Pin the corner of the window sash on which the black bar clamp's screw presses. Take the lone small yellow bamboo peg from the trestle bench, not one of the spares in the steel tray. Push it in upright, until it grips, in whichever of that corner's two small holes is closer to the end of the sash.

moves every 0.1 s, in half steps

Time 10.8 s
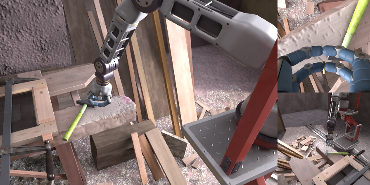C539 R459689464478597512402478496000t518492630i518505630m482508631r482492631e513548428

R452472472500552530500m500496498
R448474470501550532500
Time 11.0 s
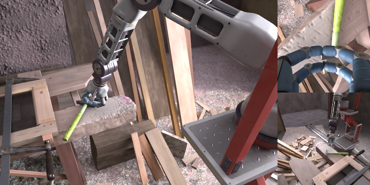C539 R454686461471594517406468515000t518492630i518505630m482508631r482492631e512545424

R449476468498548533500t500501499
R444476465496548537500
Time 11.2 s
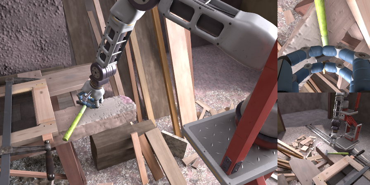C539 R448683458463590523415457531000t518492630i518505630m482508631r482492631e510543421

R441478466493546537500
R444482465493544537500
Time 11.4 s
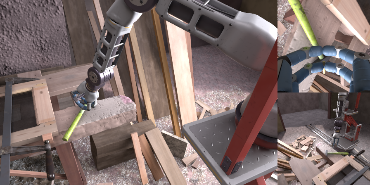C539 R442680454455585528429447546000t518492630i518505630m482508631r482492631e508543416

R444484465492542539500
R446488466489542542500
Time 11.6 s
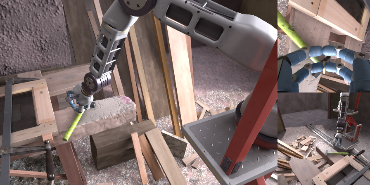C539 R436678450449579534445440558000t518492630i518505630m482508631r482492631e505544412

R447490467488540543500
R449492468488538543500
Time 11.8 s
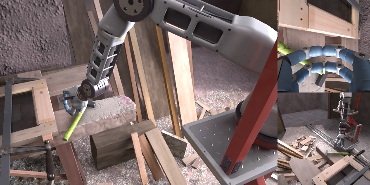C539 R428677446441570540470435570000t518492630i518505630m482508631r482492631e503546408

R451494469485536544500
R453496470484534546500
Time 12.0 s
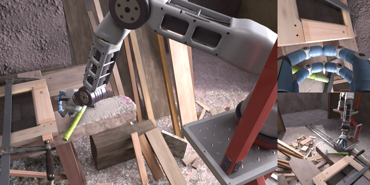C539 R423676443435562544491436577000t518492630i518505630m482508631r482492631e500550404

R456500472483532548500
R461502475483530548500
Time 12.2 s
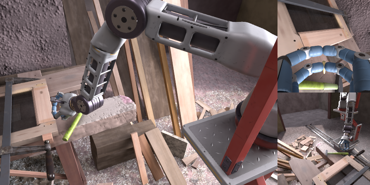C539 R418676440430553548511442580000t518492630i518505630m482508631r482492631e498554400

R465504476483528548500
R469508477482526550500t500502499
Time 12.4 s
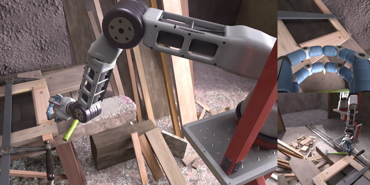C539 R414676438427544552529451582000t518492630i518505630m482508631r482492631e496560396

R473512479481524551500
R479514484481524551500
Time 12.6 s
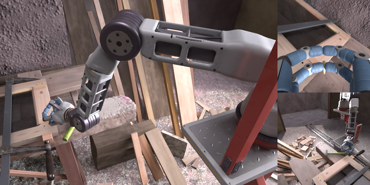C539 R412677436424534556545464582000t518492630i518505630m482508631r482492631e494567393

R484516487483522552500
R488518489484518550500
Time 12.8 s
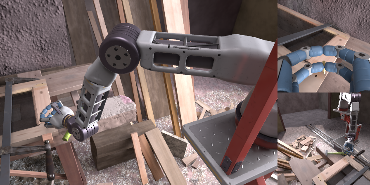C539 R410678435424523560557479580000t518492630i518505630m482508631r482492631e494575390

R493518492485514544500
R496518495490510535500
